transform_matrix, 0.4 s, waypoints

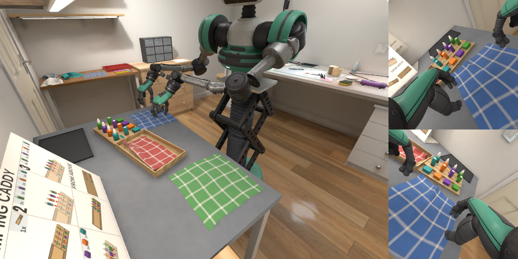R 386 -433 69, 1 5 -100, 100 0 1, 39, tips 15 19 124, 23 74 125, 6 74 126, -10 40 66, -21 39 59. L 416 -234 70, 1 -5 -100, -96 27 -2, 39, tips 15 -20 124, 24 -74 126, 6 -74 126, -10 -40 66, -22 -39 59. Base. Camera 882 557 512, -57 -63 -52, -74 68 -2
right matrix: -0.003 1.000 0.009 0.386 0.999 0.002 0.050 -0.433 0.050 0.009 -0.999 0.069; gripper: 0.039; thumb: 0.015 0.019 0.124; index: 0.023 0.074 0.125; middle: 0.006 0.074 0.126; ring: -0.010 0.040 0.066; little: -0.021 0.039 0.059
left matrix: -0.267 -0.964 0.005 0.416 -0.963 0.266 -0.048 -0.234 0.045 -0.018 -0.999 0.070; gripper: 0.039; thumb: 0.015 -0.020 0.124; index: 0.024 -0.074 0.126; middle: 0.006 -0.074 0.126; ring: -0.010 -0.040 0.066; little: -0.022 -0.039 0.059
base: 0.000 0.000 0.000

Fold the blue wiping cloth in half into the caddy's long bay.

right matrix: -0.001 1.000 0.007 0.379 0.999 0.001 0.048 -0.447 0.048 0.007 -0.999 0.042; gripper: 0.040; thumb: 0.015 0.020 0.124
left matrix: -0.273 -0.962 0.005 0.412 -0.960 0.273 -0.058 -0.247 0.054 -0.021 -0.998 0.044
